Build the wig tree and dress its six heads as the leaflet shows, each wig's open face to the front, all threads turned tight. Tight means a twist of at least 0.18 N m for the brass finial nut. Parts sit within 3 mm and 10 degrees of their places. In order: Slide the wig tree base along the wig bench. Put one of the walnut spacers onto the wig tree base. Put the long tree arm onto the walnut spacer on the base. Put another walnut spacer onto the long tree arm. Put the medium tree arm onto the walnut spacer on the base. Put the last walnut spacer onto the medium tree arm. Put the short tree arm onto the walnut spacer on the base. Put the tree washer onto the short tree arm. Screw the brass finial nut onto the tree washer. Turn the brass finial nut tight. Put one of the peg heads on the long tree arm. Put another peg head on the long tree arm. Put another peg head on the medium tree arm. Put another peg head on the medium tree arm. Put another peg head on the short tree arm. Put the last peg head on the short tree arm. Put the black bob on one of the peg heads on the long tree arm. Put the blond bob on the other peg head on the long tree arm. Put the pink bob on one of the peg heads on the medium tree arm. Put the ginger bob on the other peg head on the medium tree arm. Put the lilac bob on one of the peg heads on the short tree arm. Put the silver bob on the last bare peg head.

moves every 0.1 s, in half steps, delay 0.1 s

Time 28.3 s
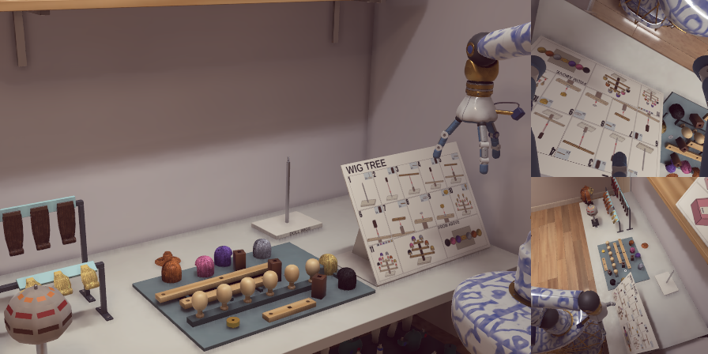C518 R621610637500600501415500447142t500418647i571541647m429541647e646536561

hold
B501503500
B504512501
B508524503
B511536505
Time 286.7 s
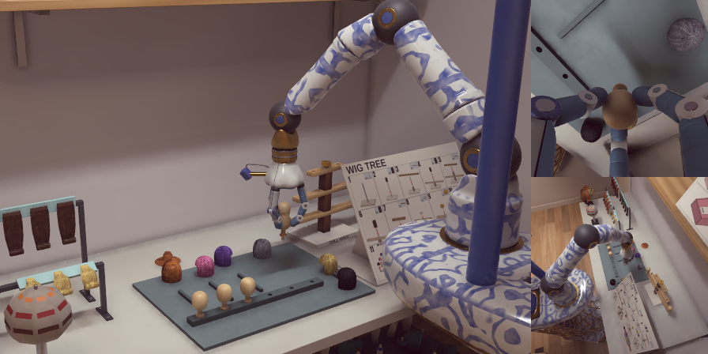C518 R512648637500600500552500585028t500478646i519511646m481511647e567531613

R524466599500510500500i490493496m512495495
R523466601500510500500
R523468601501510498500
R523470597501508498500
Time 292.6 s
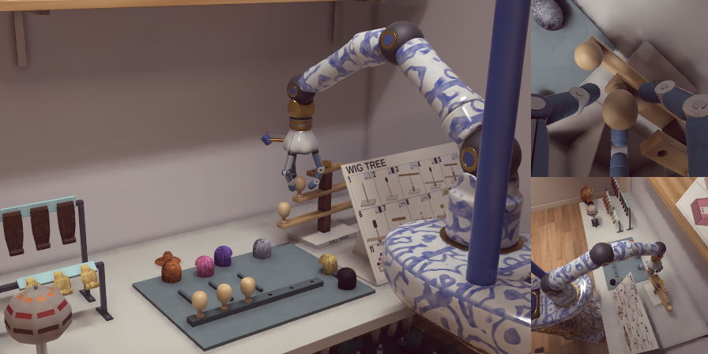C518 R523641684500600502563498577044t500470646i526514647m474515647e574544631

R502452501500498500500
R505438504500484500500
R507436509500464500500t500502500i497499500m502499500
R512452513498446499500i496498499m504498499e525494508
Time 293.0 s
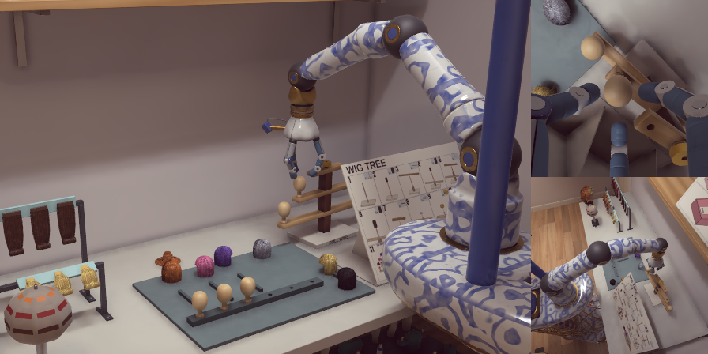C518 R523631684500600502557498582044t500470646i526514647m474515647e576541629

R518468515498436499500t500506498i492496497m508496497
R519484516498432499500t500501500i499500500m501500500
R518488515498430499500t500503499i496498499m503498499
R518492515498428499500t500499501i503502501m497501501
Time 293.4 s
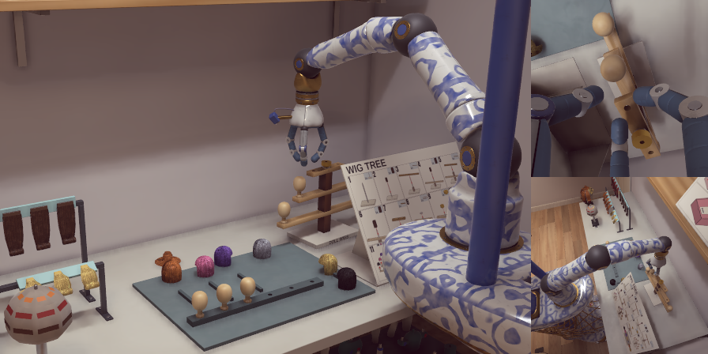C518 R527625688500600501512499599034t500474646i521512645m479512645e581540631

R519494518500428500500i502501501m498501501
R519496518500430500500
R517496517498430499500
R519498518498430499500
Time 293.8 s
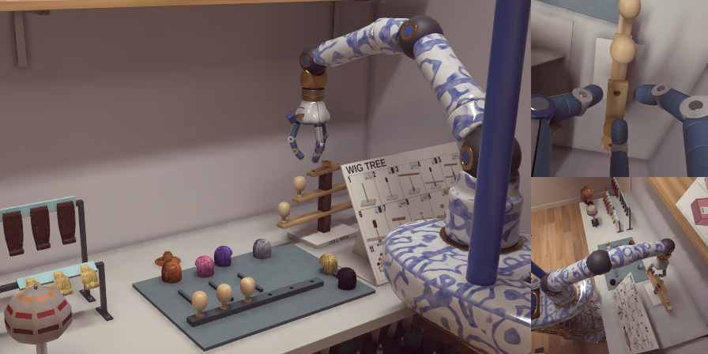C518 R531624691500600501461499592037t500473646i523513646m477513646e585542633

R519498518500430500500e521514517
R519498516500430500500e522514515
R519498516500430500500e520512514
R519500518500430500500
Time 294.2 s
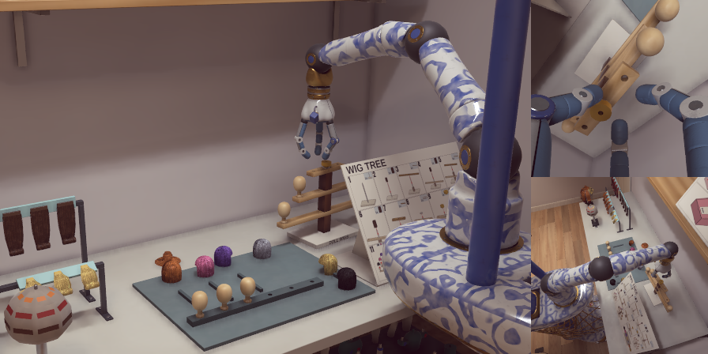C518 R535623695500600501420500560038t500473646i523513647m477513646e589545637

R519502518500428500500
R519502518498428499500
R518504515498432499500
R516510515500444500500
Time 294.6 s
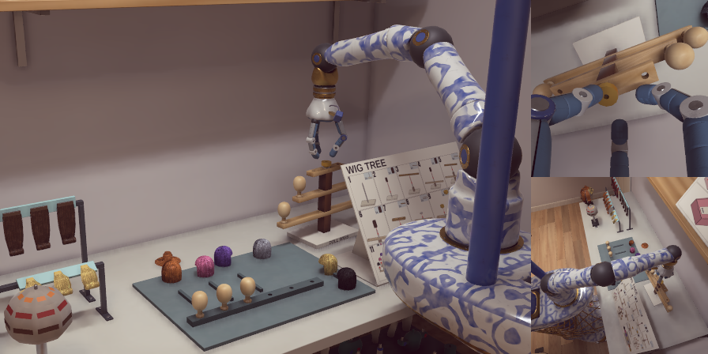C518 R539624699500600500401500511038t500473646i523513647m477513646e592548639

R513516510500458500500
R507512505500478500500
hold
hold
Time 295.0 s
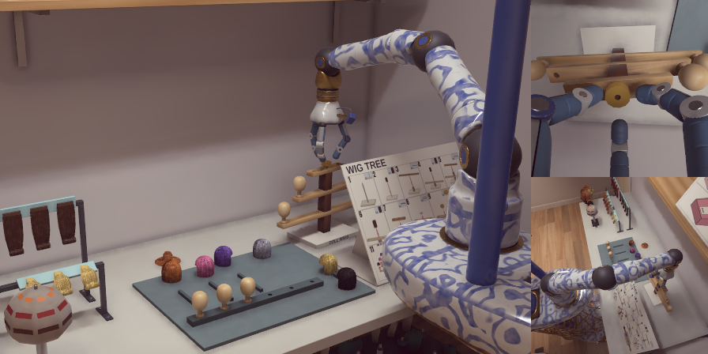C518 R541626701500600500401500485038t500473646i523513647m477513646e594550641

R502508501
R504518501
R504522500
R503520499501500503500
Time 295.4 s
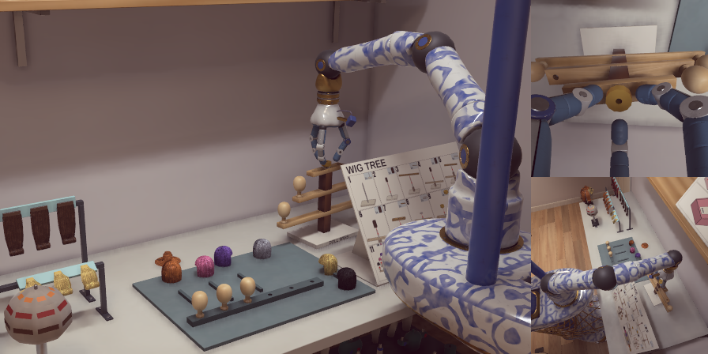C518 R541629701500600500401500486038t500473646i523513647m477513646e595551641

hold
R500504500
hold
Rt500505500i495497500m504497500
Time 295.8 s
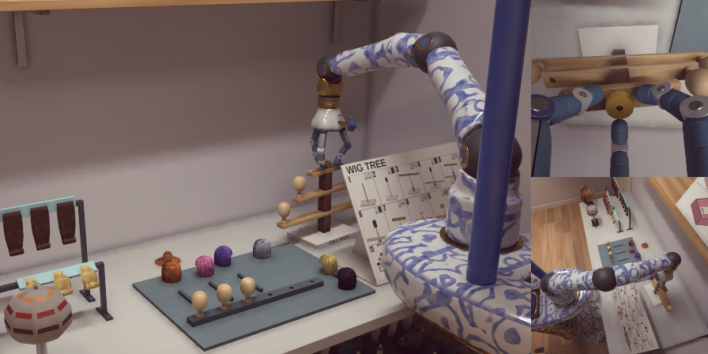C518 R542631701499600501401499486038t500473646i523513647m477513646e596551642

Rt500511500i491495500m509495500
Rt500503499i495497498m505497498
Rt500511495i485491492m515491492
Rt500504499i495497498m505497498
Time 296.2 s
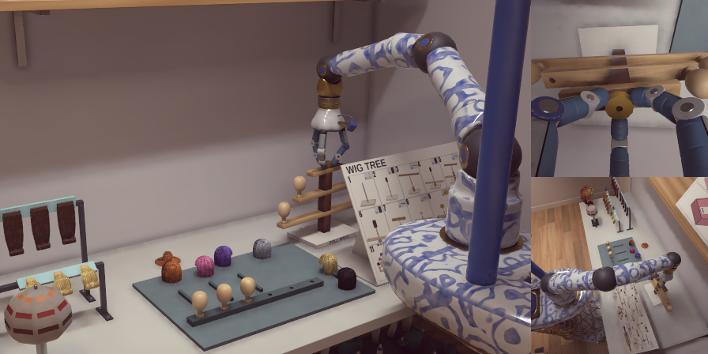C518 R542631701499600501401499486025t500479646i517510646m482510646e596551642

Rt500514495i483490492m517490492
Rt500522489i473484483m527485483
Rt500525485i469482477m531482477
Rm529482478
Ri471482478
Rt500524486
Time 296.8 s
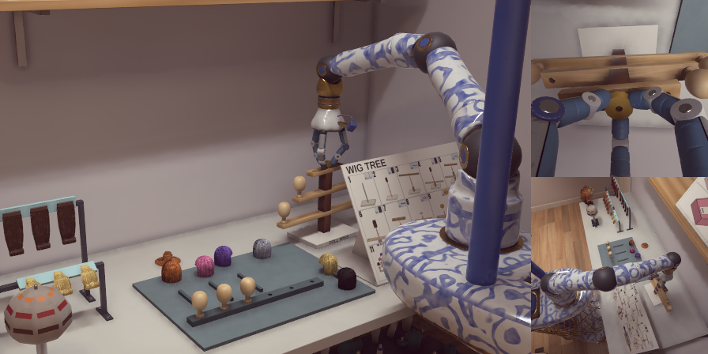C518 R542631701499600501401499486020t500482645i515510646m485510645e595551642

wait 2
R500502500500510500500
R500504500500518500500
R500506500500522500500
R500504500500520500500
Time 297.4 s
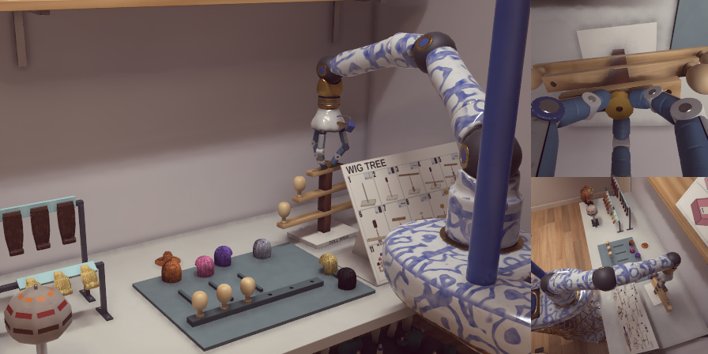C518 R541631701499600501400499494020t500482645i516509646m486511645e595551642

R501504498500512500500m526479479
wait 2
Ri469485477m525478479
R501504498500504500500
R501504498500512500500
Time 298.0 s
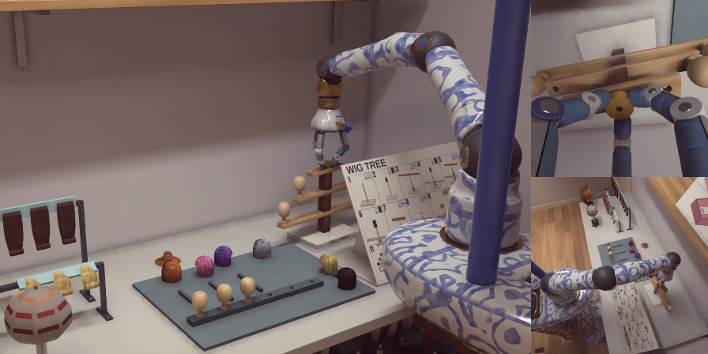C518 R541631701499600501400499501020t500482645i516508646m487511645e595550641

R501504498498518499500e501506503
R501504498498514499500i468485478m524476479
hold
R501504498
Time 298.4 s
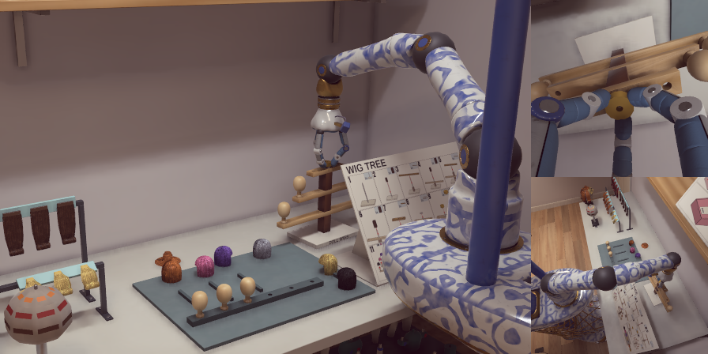C518 R542631701499600500400499509020t500482645i517507645m487512645e595551642

R501504498500502500500i467487477m523475479
R501504498500504500500
R501504498500512500500m522474479
R501504498500518500500
R501504498500516500500
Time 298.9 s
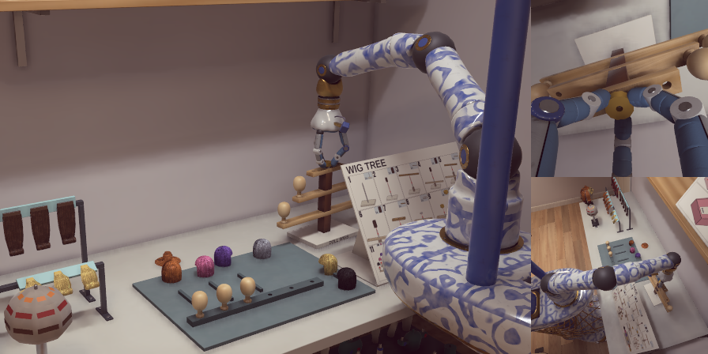C518 R541631701499600501401499512020t500482645i516508645m487512645e595551641

hold
hold
Rt501525486i467487477m522473479
hold
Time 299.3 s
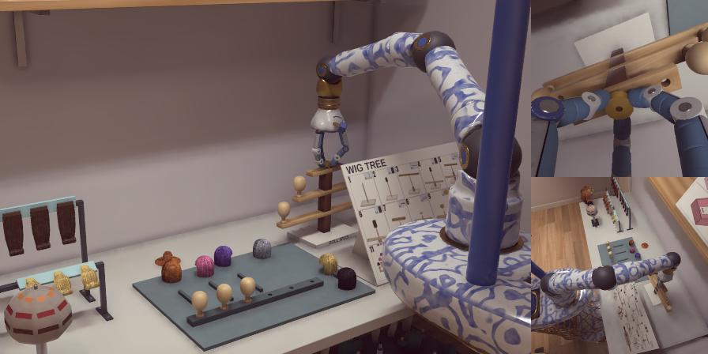C518 R541631701499600501402499518020t500482645i516508645m486511645e594550641

hold
hold
hold
hold
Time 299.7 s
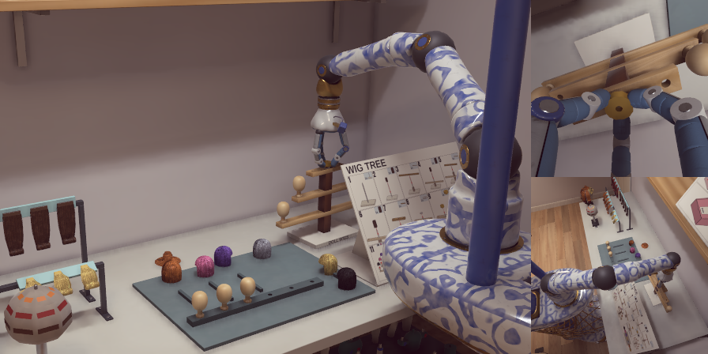C518 R541631701499600501402499518020t500482646i515509645m486511645e594550641

hold
hold
Rt501525486i468487478m522473479
hold
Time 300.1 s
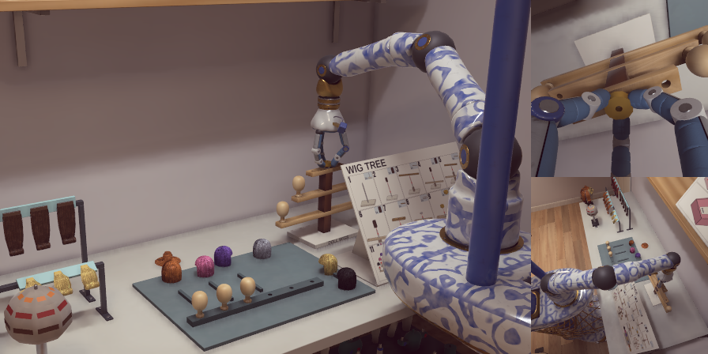C518 R542631701499600501402499518020t500482646i515509645m486510645e594550641

hold
hold
hold
hold
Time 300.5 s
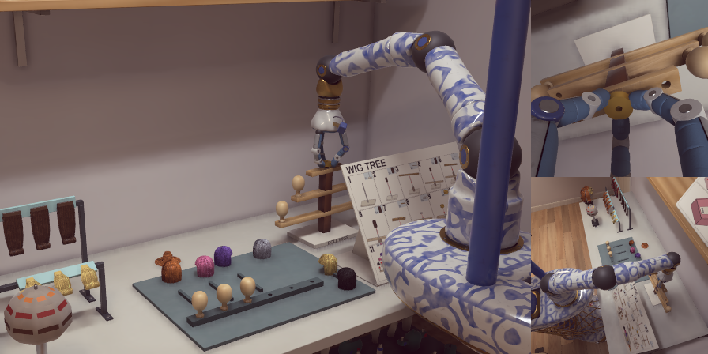C518 R542631701500600501402499518020t500482646i514510645m486510645e594550641

hold
Rt501525486i470485479m522473479
hold
hold
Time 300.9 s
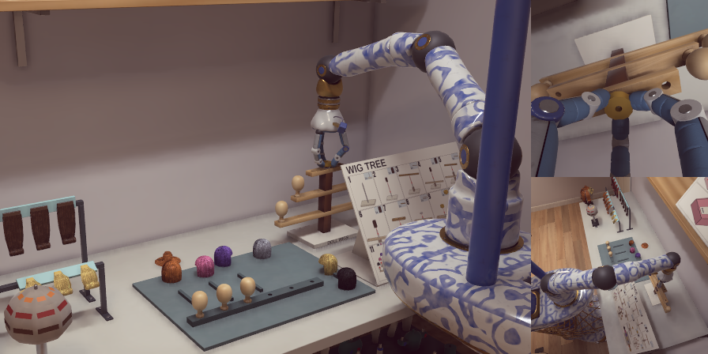C518 R542631701500600501402499518020t500481646i514510645m485510645e594550641

hold
hold
Rt501525485i472484479
hold
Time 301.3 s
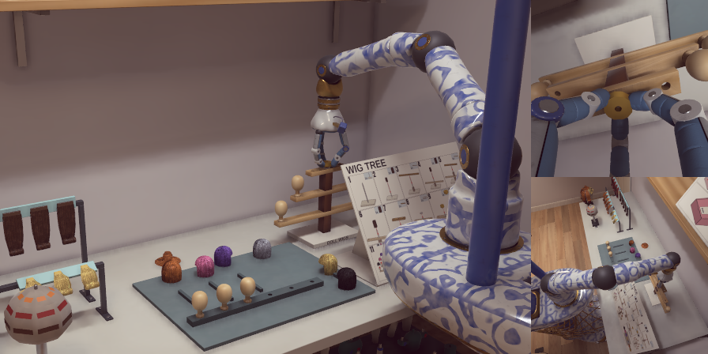C518 R541631701500600501402499518020t500481646i513510645m485509645e594550641

hold
hold
hold
hold
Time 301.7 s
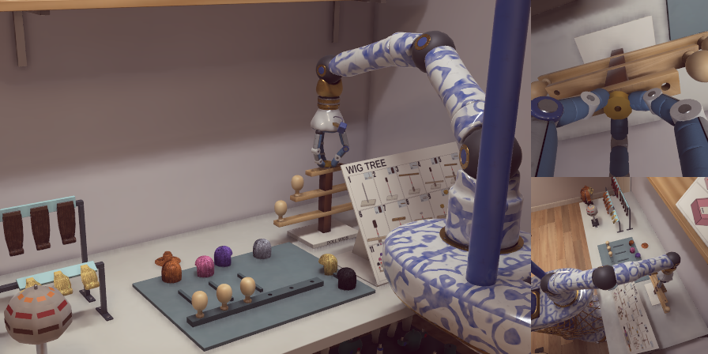C518 R541631701500600501402499519020t500481646i513510645m485508645e594550641

hold
Rt501526485i473484480m522475480
hold
hold
